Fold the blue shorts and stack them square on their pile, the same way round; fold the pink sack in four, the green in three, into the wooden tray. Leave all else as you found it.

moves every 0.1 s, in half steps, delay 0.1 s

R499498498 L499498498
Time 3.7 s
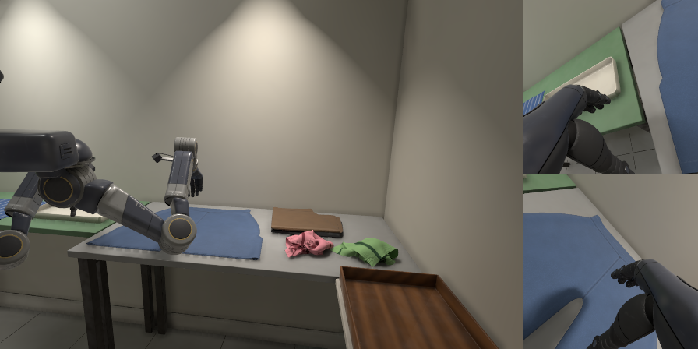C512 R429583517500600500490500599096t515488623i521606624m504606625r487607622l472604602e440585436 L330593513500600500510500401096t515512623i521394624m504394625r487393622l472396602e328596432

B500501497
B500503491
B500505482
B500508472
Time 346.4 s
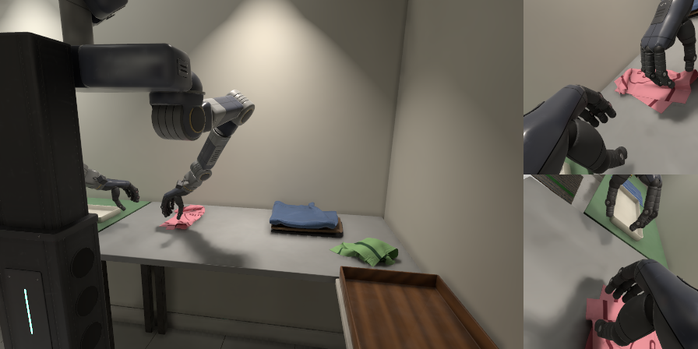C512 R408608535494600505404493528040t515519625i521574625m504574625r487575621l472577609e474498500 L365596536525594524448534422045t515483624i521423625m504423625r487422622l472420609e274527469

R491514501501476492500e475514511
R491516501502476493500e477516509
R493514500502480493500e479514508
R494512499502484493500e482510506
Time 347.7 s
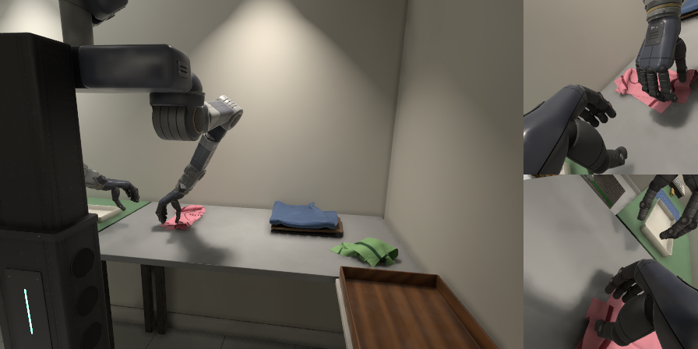C512 R405613537502600507400502502040t515519625i521574625m504574625r487575621l472577609e467503502 L365596536525594524448534422045t515483624i521423625m504423625r487422622l472420609e274527469

R500510497e509522499
R500510497e507522500
R500510497e506520498
R500508497502498499500
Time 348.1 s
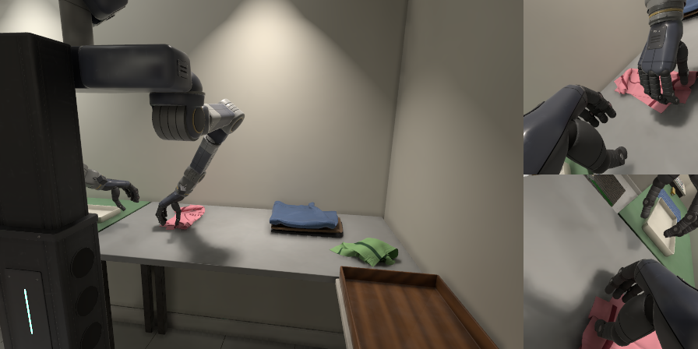C512 R405616536502600507400502502040t515519625i521574625m504574625r487575621l472577609e469507502 L365596536525594524448534422045t515483624i521423625m504423625r487422622l472420609e274527469

R500506497
hold
hold
hold
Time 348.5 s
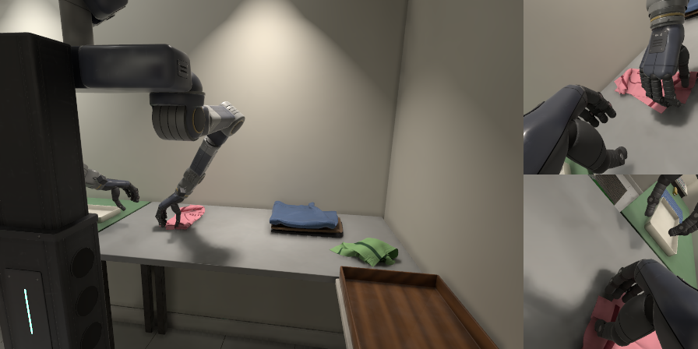C512 R405617536502600507400502501040t515519625i521574625m504574625r487575621l472577609e469508502 L365596536525594524448534422045t515483624i521423625m504423625r487422622l472420609e274527469

R502502499
R502508499
R500510497
R500512497
R502510499
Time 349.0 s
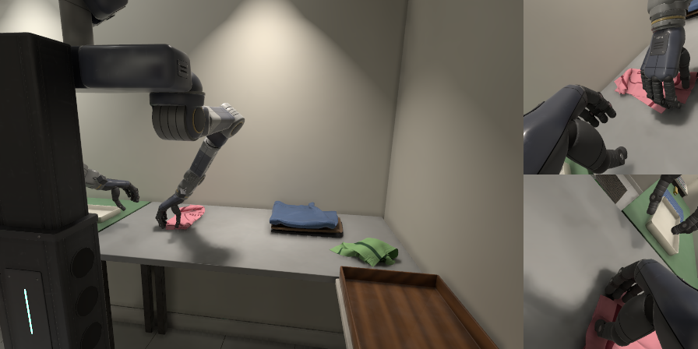C512 R404619536502600507400502501040t515519625i521573625m504574625r487575621l472577609e469510502 L365596536525594524448534422045t515483624i521423625m504423625r487422622l472420609e274527469

R504510499500500500500
R504508499
R503506498i500502501
Rt500501500
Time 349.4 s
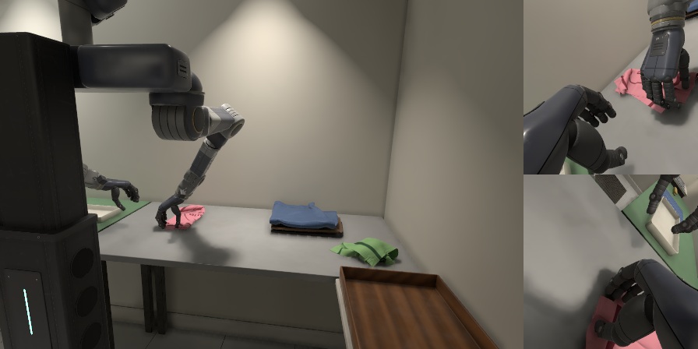C512 R405619536502600507400502501040t515519624i521573625m504574625r487575621l472577609e469510502 L365596536525594524448534422045t515483624i521423625m504423625r487422622l472420609e274527469

hold
R503506498
hold
Ri500503500
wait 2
Rt500503500i500499500m500499500r500493500l500494500
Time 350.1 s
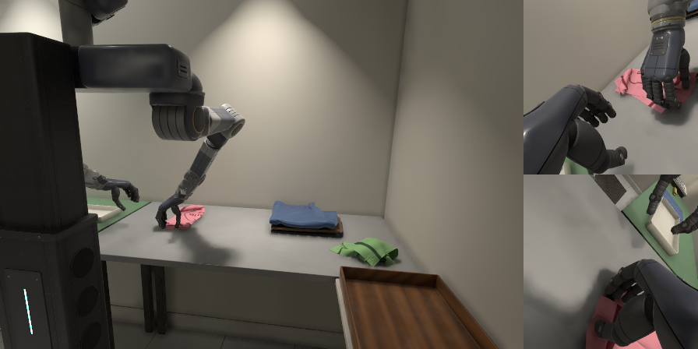C512 R405619536502600507400502501040t515519624i521574625m504574625r487575621l472577609e469510502 L365596536525594524448534422045t515483624i521423625m504423625r487422622l472420609e274527469

Rt501508499i500496500m500498500
R502504499t501516497i500492499m500496499r500495500 L502500499
Rt502525493i500486497m500493498r500498500l500497500
Ri500487497m500493498r500498500l500497500
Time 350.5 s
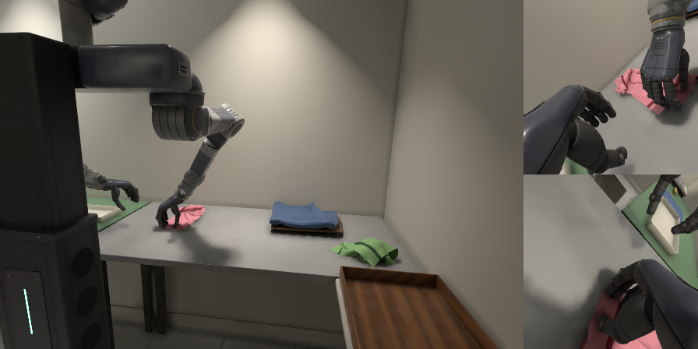C512 R404619537502600507400502501018t516535621i521566624m504570624r487568621l472571609e469510502 L365596536525594524448534422045t515483624i521423625m504423625r487422622l472420609e274527469

Rt500504500i500495500m500496500r500496500l500496500
R503502498t499493504i500502502r500495500l500495500
Rt499491504m500499501r500495500l500495500
Rr500496500l500496500
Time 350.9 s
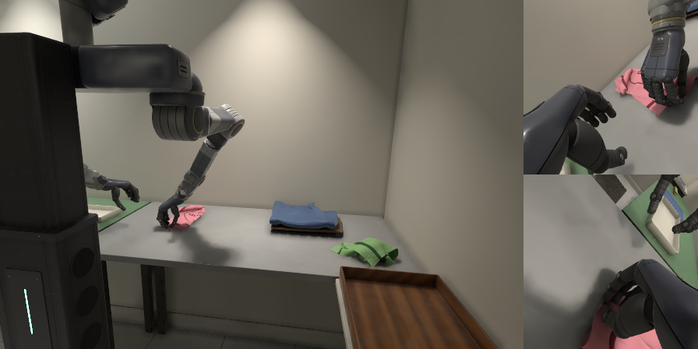C512 R405619537502600507400502501010t516538622i521560624m504566624r487563621l472565609e469510502 L365596536525594524448534422045t515483624i521423625m504423625r487422622l472420609e274527469

Rt500495501m500498500r500497500l501497500
R500506497t500495501m500499500r500499500l500499500
Rt500493502i500505502m500501501r500503500l500503500
R503504498t500490503i500508502m500503501r500507500l500507500
R503504498t500490502m500504500r500508500l500508500
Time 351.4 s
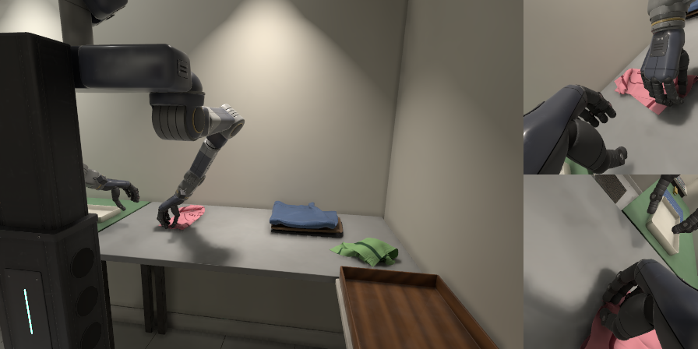C512 R405619537502600507400502501013t515534623i521560624m504565625r487562621l472564609e469510502 L365596536525594524448534422045t515483624i521423625m504423625r487422622l472420609e274527469

Rt500490502i500508501r500505500
Rt500491501i500507501m500501500l500502500
Rt500492501i500508501
Rt500492501
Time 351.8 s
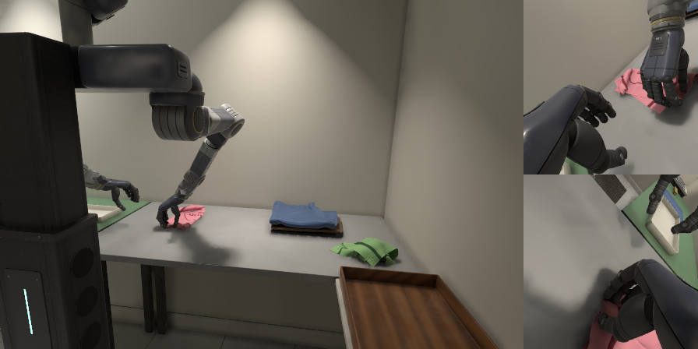C512 R405619537502600507400502501025t515528624i521566625m504568625r487569621l472571609e469510502 L365596536525594524448534422045t515483624i521423625m504423625r487422622l472420609e274527469

R502504496t500501500i500502500r500494500l500494500
Rt501508499i500497500m500499500
Rt502516497i500492499m500497499
R503506498t503521494i500489497m500495498
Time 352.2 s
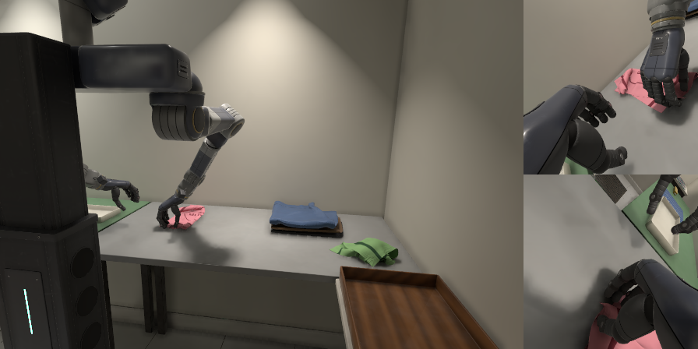C512 R405619537502600507400502501023t515530624i521567625m504568625r487564621l472566609e469510502 L365596536525594524448534422045t515483624i521423625m504423625r487422622l472420609e274527469

Rt502514496i500492498r500499500l500499500
Rt499486504i500506502m500501501r500504500l500504500
Rt498487504i500506502r500499500l500499500
Rt499495502i500503501m500501501r500497500l501497500
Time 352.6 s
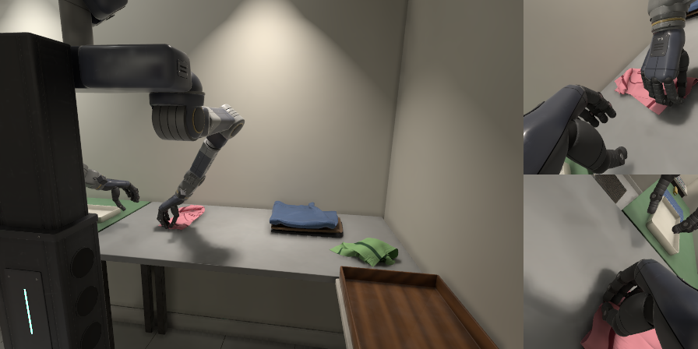C512 R405619537502600507400502501010t516538622i521561624m504565624r487564621l472567609e469510502 L365596536525594524448534422045t515483624i521423625m504423625r487422622l472420609e274527469

Rt500507498i500497499m500498499
Rt501514496i500493499m500496499
Rt503522491i500488497m500493498l500499500
Rt503520490i500488496m500493498r500499500
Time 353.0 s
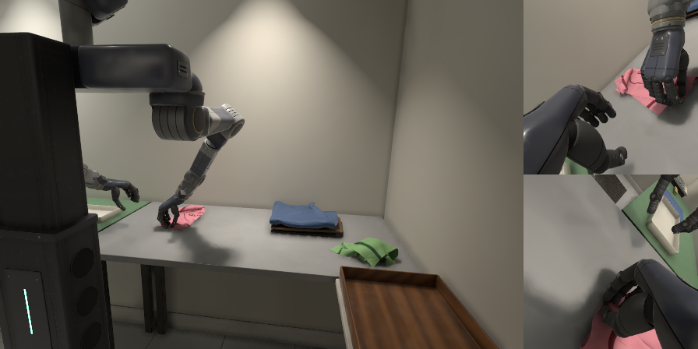C512 R405619537502600507400502501001t516545620i521558624m504563624r487561621l473563609e469510502 L365596536525594524448534422045t515483624i521423625m504423625r487422622l472420609e274527469

R502504496t503517491i499488496m500493498r500498500l500498500
R502504496t502513493r500497500l500497500
Rt503515492i499487495m501494498
Rt503517491i500486494m501493497r500498500l500498500
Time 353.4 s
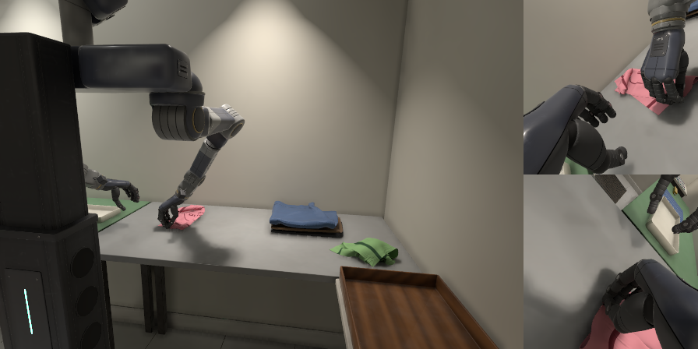C512 R405619537502600507400502501000t515551618i520556624m504559624r487558621l473560609e469510502 L365596536525594524448534422045t515483624i521423625m504423625r487422622l472420609e274527469

Ri500485494r500498500l500498500
Rt503518490m500492497
Rr500498500
Ri498485494m501491497l500499500
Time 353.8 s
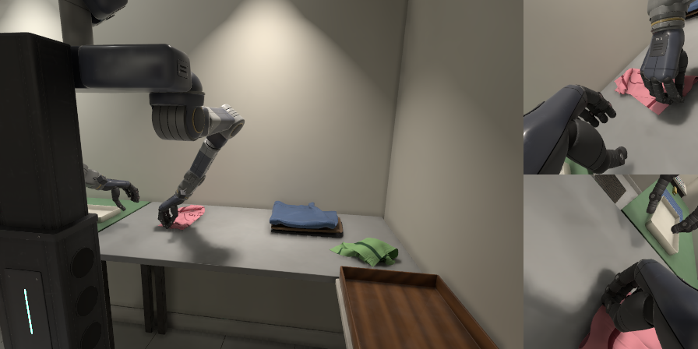C512 R405619537502600507400502501000t516552618i522556624m503559624r487555622l472558609e469510502 L365596536525594524448534422045t515483624i521423625m504423625r487422622l472420609e274527469

Rt504518490l500499500
Ri498484493l500499500
Rt504519489m501491496r500499500l500499500
R502504496
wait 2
R502494499498502501500
R502488496498504501500
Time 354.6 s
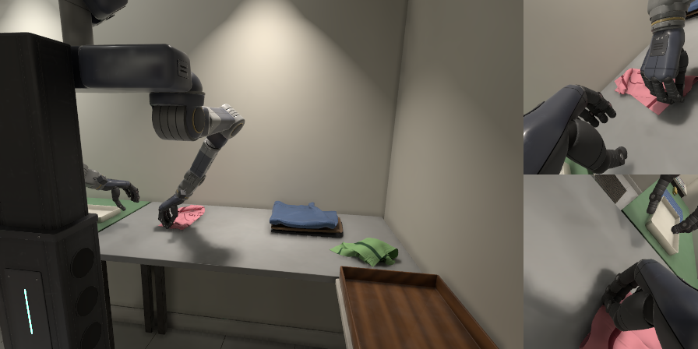C512 R405619537502600507400502501000t515553618i521557624m504558624r487554622l472556609e469510502 L365596536525594524448534422045t515483624i521423625m504423625r487422622l472420609e274527469

R503478498498506504500e520494493
R506468498496510505500e532496489
R509458496498514507500e538488487
R512454496498518507500e538480484
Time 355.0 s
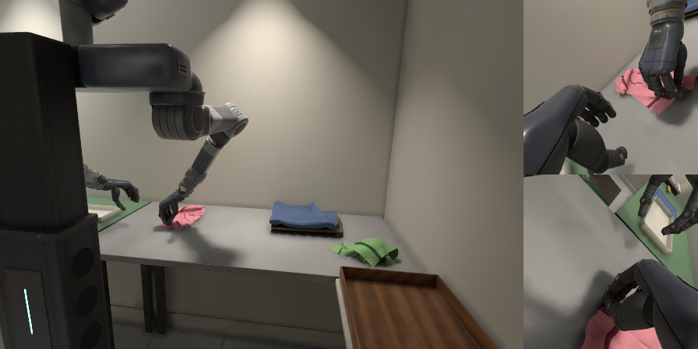C512 R406612536498600504400498509000t515553618i521557624m505558624r487554621l472556609e475508500 L365596536525594524448534422045t515483624i521423625m504423625r487422622l472420609e274527469

R518456497497522510500e539476482
R522460496497524510500
R525466494498524507500
R525472494498522507500
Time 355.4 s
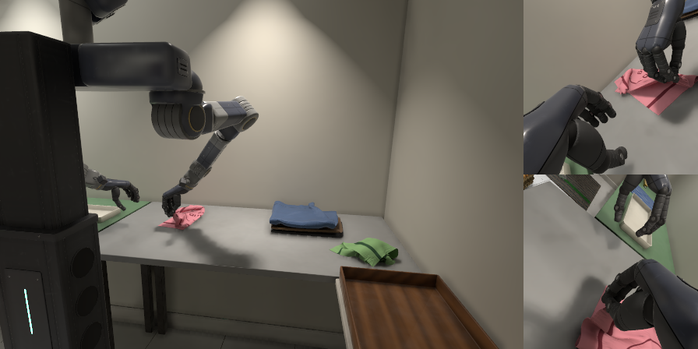C512 R409604536494600503403493524000t515553618i521557624m505558624r487554622l472556609e483501496 L365596536525594524448534422045t515483624i521423625m504423625r487422622l472420609e274527469

R522482496499516506500
R515488497501512504500
R508492497
R503496498500502500500
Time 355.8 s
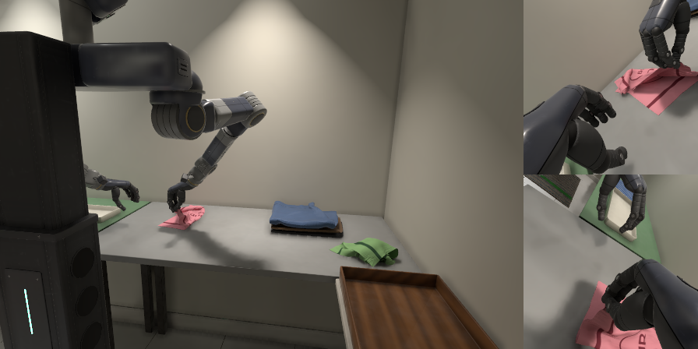C512 R413601535490599504407490535000t515553618i521557624m505558624r487554621l472556609e488500493 L365596536525594524448534422045t515483624i521423625m504423625r487422622l472420609e274527469

hold
hold
hold
hold
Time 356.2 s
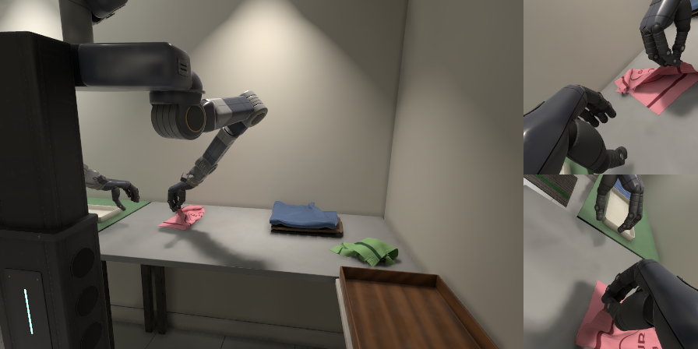C512 R413601535490599503407490535000t515553618i521557624m505558624r487554621l472556609e488500493 L365596536525594524448534422045t515483624i521423625m504423625r487422622l472420609e274527469

R508498497501504502500 L509502499500504503500
R516496498502510503500 L517504503498506504500
R525494497504514505500 L525508507498508507500
R532492496502518506500 L533512508494510509500r500501500
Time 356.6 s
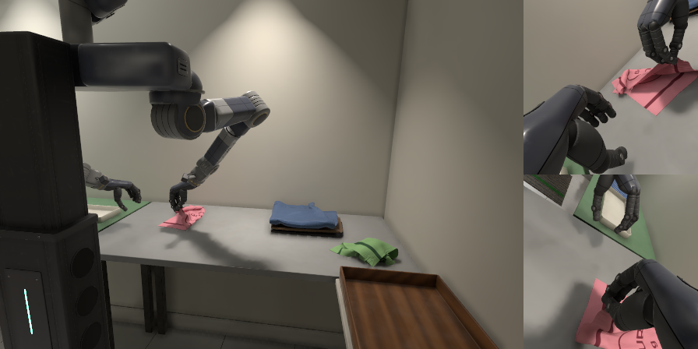C512 R416600536489599506410487541000t515553618i521557624m505558624r487554622l472556609e492500490 L368597537523595522444531423045t515483624i521423625m504423625r487422622l472420609e276525475

R541494495503524508500 L541516512493512510500
R547496493506528508500 L548518515492514513500t500499500i500501500l500501500
R550498493506526508500 L549520513492514513500m500501500
R550498493505526506500 L549522513492514513500m501500500
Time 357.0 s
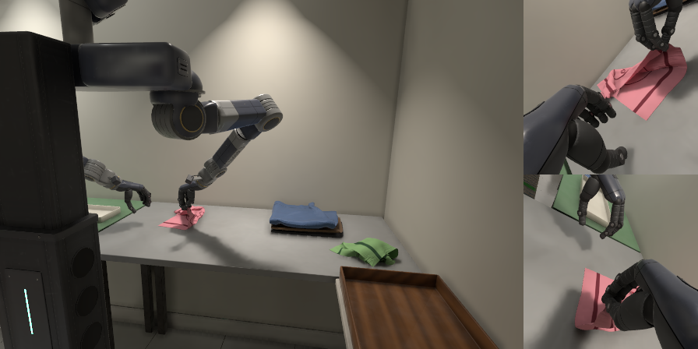C512 R425599535485598511420481557000t515553618i521557624m505558624r487554621l472556609e503504481 L377602540516598514434521428044t515483624i521424625m504423625r487423622l472421609e286518494

R549504492505526506500 L547522513492514513500m500501500
R549510492506524508500 L547522513492514513500
R549518492508522507500 L547524513491514511500
R547524490506522505500 L545524514491514511500
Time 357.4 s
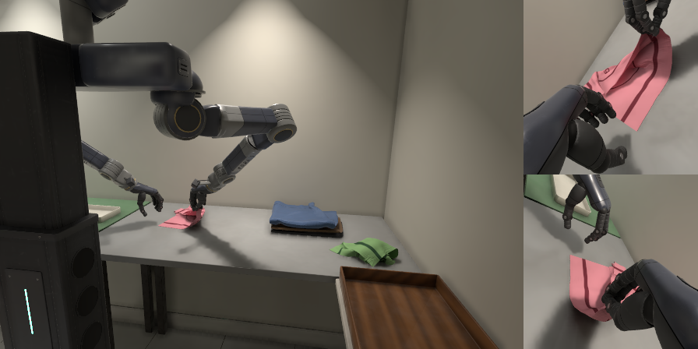C512 R436601534482597519433474570000t515553618i521557624m505558624r487554621l472556609e512513467 L387607543508600506425510435043t515482624i521424625m504424625r487423622l472421609e304510510

R541526492505518504500 L538520512494512512500
R534524495505514504500 L530516508494510509500r500501500l500501500
R524520495504510502500 L521512505496508505500t500495500i500503500m500501500
R515514494503508500500 L515508504498504504500t500500501i499500500m501500500
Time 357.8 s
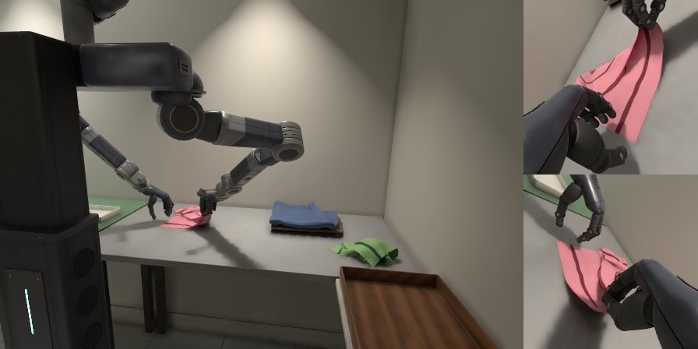C512 R444607533481595524442470576000t515553618i521557624m505558624r487554621l472556609e516524456 L394611546501600501420501441042t515481624i521425625m504424625r487424622l472422609e320503518

R508506497 L506504501500502503500m500501500
Rm500491496 L502502499t500502500i500499500
hold
Ri499483492l500499500
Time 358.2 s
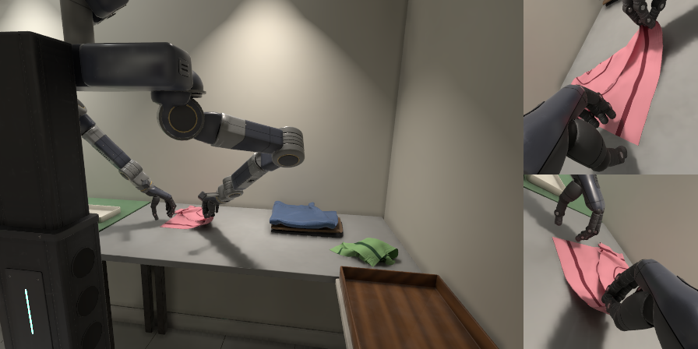C512 R445608533482595525444469577000t515553618i521557624m504558624r487554621l472556609e516526454 L395612546500600500419500441042t515482625i521425625m504425625r487424622l472422609e323503519

hold
hold
Ri496484493r500499500 L498498497
R498498497
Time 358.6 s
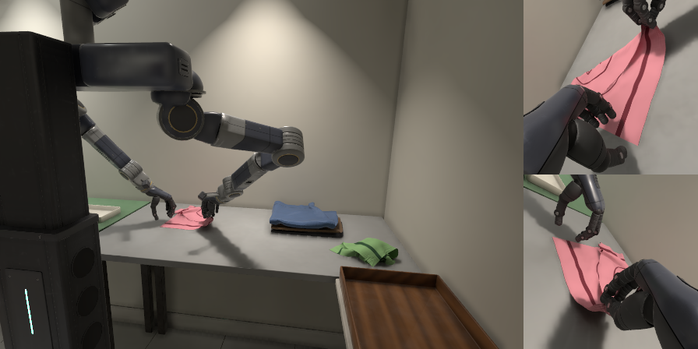C512 R445608533482595525444469577000t515554618i522556624m504557624r487554622l472555609e516526454 L395612546500600500419500441042t515482624i521425625m504425625r487424622l472422609e323503519

L496498498
Ri500481492
R499500498
hold
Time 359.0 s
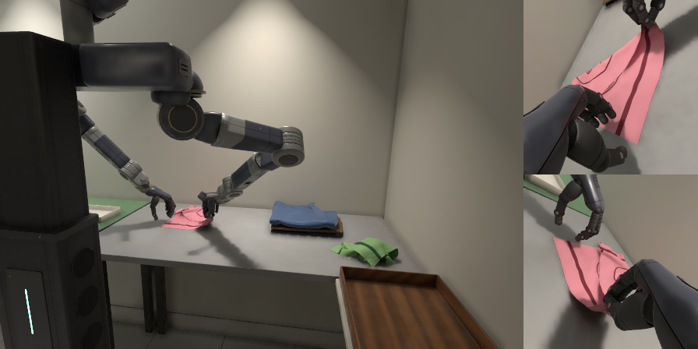C512 R445608533482595525444469577000t515554618i518558625m504557624r487553621l472555609e516526454 L395612546500600500419500441042t515482624i521425625m504425625r487424622l472422609e323503519

Rt505518489
hold
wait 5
L504502495
L507504492
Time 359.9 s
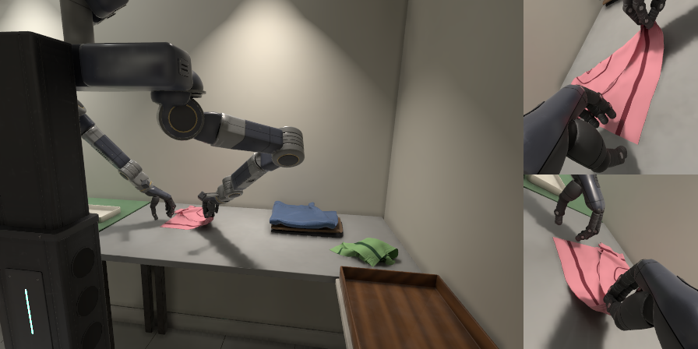C512 R445608533482595525444469577000t515554618i518558625m504557624r487553621l472555609e516526454 L395612546500600500419500441042t515482624i521425625m504425625r487424622l472422609e323503519

L510508490
L509512489499500498500
L507514490
L504516492
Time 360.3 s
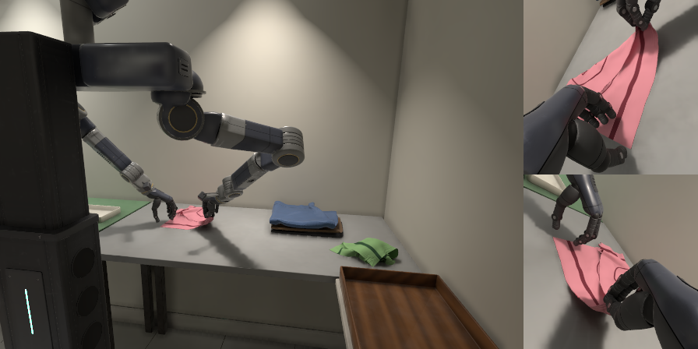C512 R445608533482595525444469577000t515554618i518558625m504557624r487553621l472555609e516526454 L397615544500600500419500441042t515482624i521425625m504425625r487424622l472422609e323506519

L502514496
L500510497
hold
hold
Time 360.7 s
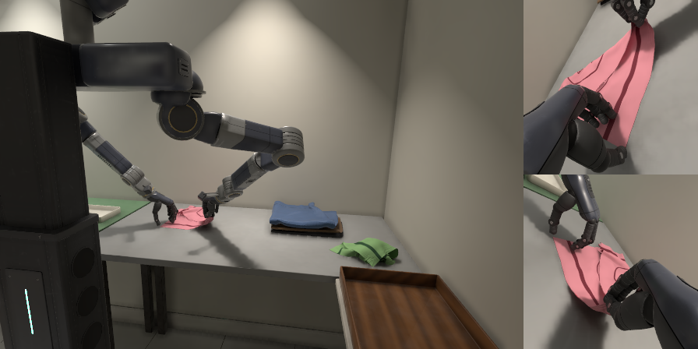C512 R445608533482595525444469577000t515554618i518558625m504557624r487553621l472555609e516526454 L398617543500600500419500441042t515482624i521425625m504425625r487424622l472422609e323509519

hold
L498502497
L498506497
L499510498
L499512498
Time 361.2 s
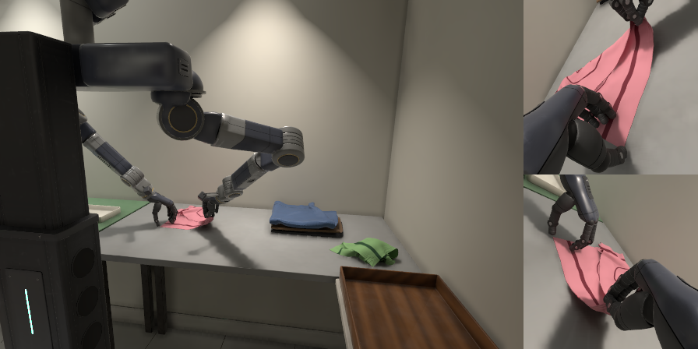C512 R445608533482595525444469577000t515554618i518558625m504557624r487553621l472555609e516526454 L398619543500600500419500441042t515482624i521425625m504425625r487424622l472422609e323511519

L499510498
L499508498
Lm500499500
Lt500499500
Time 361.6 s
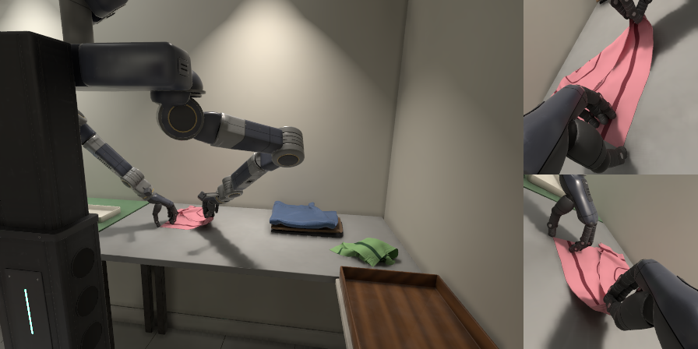C512 R445608533482595525444469577000t515554618i518558625m504557624r487553621l472555609e516526454 L398619543501600500419500441042t515483624i521426625m504426625r487424622l472422609e323511519

L498506497m500498501
hold
Li500498501
Lm500498501
Lt501498500
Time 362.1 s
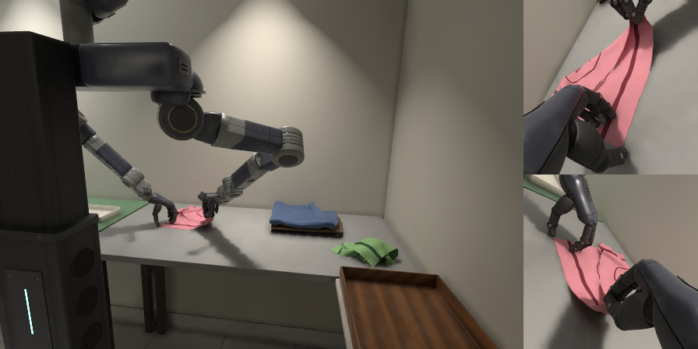C512 R445608533482595525444469577000t515554618i518558625m504557624r487553621l472555609e516526454 L398619543501600500419501441042t515482624i521425625m504425625r487424622l472422609e323512519

hold
Lm500498501
Lt500497500i500502500m500501500r500507500l500507500
Lt500493499i500504499m500502500
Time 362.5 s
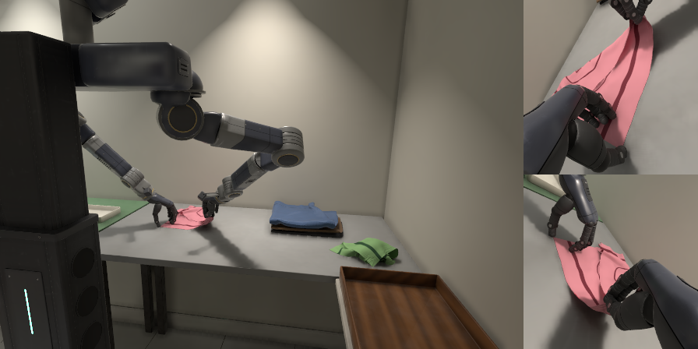C512 R445608533482595525444469577000t515554618i518558625m504557624r487553621l472555609e516526454 L398619543501600500419501441040t515481624i521426626m504425625r487426622l472424609e322512519

Lt501487497i500508498m500504499
L498504497t502479495i500512497m500506498r500503500l501502500
Lt501485496i500509498m500505499l501502500
L496504498t500494499i500505500m500503500r500503500l500503500
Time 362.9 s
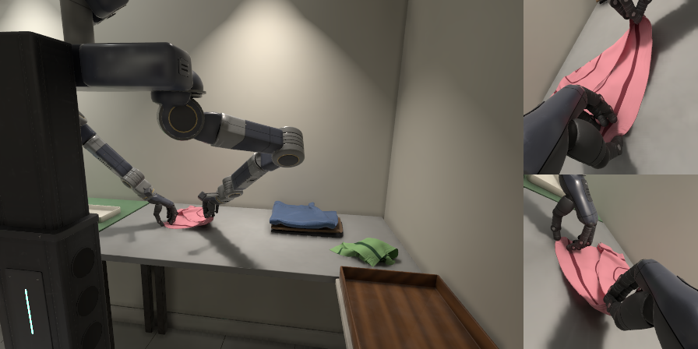C512 R445608533482595525444469577000t515554618i518558625m504557624r487553621l472555609e516526454 L398619543501600500419500441013t517462620i521437623m504431623r487432622l473430609e323512519

L498504497t499503502i500501501m500502501r500504500l500504500
L498504497t499506502i500499501r500504500l500504500
Lt499506502i500498501r500504500l500504500
L496506498t500505502
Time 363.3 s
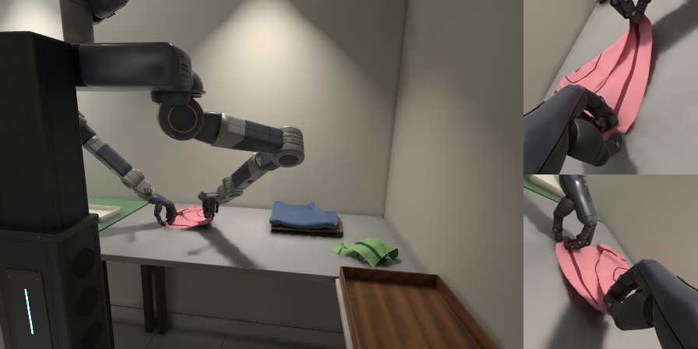C512 R445608533482595525444469577000t515554618i518558625m504557624r487553621l472555609e516526454 L398619543501600500419501441017t515467622i521438624m504433624r487437622l472435609e323512519

Lm500500501r500501500l500501500
Lt500505501i500495501m500499501r500497500l500497500
Lt499508501i500493501m500498501r500493500l500493500
Lt499508501m500497501r500493500l500493500
Lt499508502i500494502
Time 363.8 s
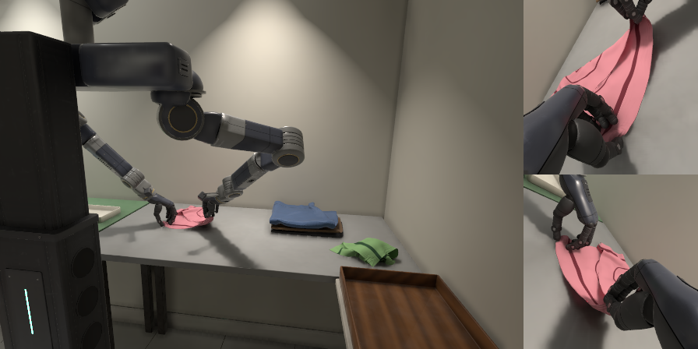C512 R445608533482595525444469577000t515554618i518558625m504557624r487553621l472555609e516526454 L398619543501600500419501441022t515471623i521434624m504433624r487432622l472430609e323512519

Lt500508502i500494502m500497502
L498506497t500501501i500497501m500499501r500505500l500505500
Lt500494499i500501500m500501500r500506500l500506500
L498506497t501487497i500505499m500503499
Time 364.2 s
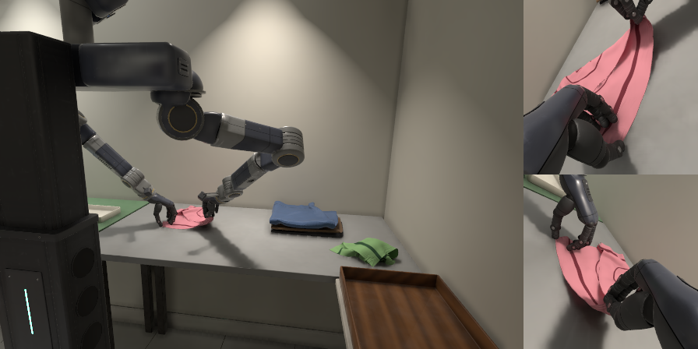C512 R445608533482595525444469577000t515554618i518558625m504557624r487553621l472555609e516526454 L398619543501600500419501441026t515473624i521433625m504431625r487434622l472432609e323512519

Lt502480494i500508498m500505499
Lt503476491i500513496m500508498r500502500l500501500
Ll500502500
Lt501486494i500510497m500506499r500503500l500503500
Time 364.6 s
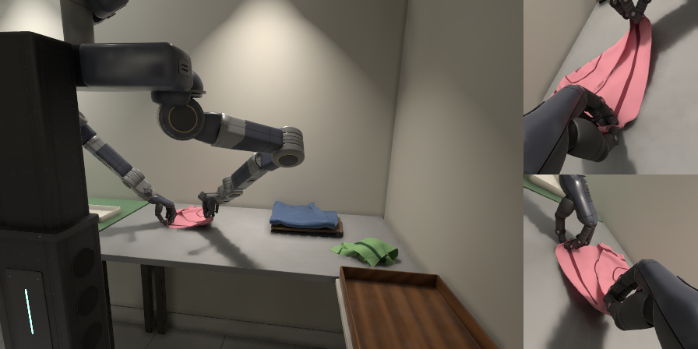C512 R445608533482595525444469577000t515554618i518558625m504557624r487553621l472555609e516526454 L398619543501600500419501441001t517454619i521440623m504438623r487437622l472435609e323512519

L496504498t501487494
Lt501489495i499510497r500503500l500503500
L498506497t500492497i499509498
Lt500491497r500502500l500502500
Lm500505499r500502500l501502500
L496506498t502484493i500513496m501507498
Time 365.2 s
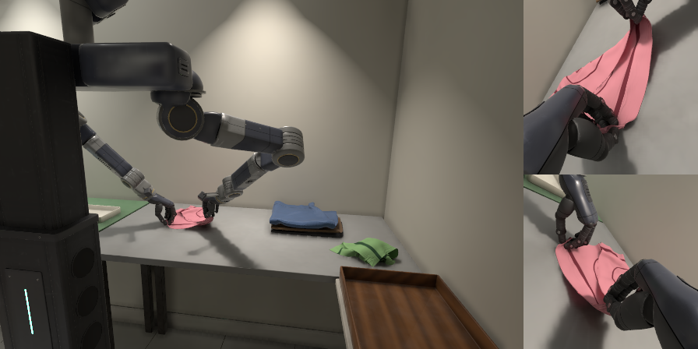C512 R445608533482595525444469577000t515554618i518558625m504557624r487553621l472555609e516526454 L398619543501600500419501441000t517455620i521440624m504439624r487442622l473440609e323512519

Lt502483492
Lt502478489i500516494m501509497r500502500l500501500
L498504497t502477487i499517493l500501500
Lt502476487i499518493m500510496l500502500
L498506497r500501499
Li499519493
Lt502476486m500510496r500501500l500501500
L498504497i499520492
Lt503475486r500501500l500501500
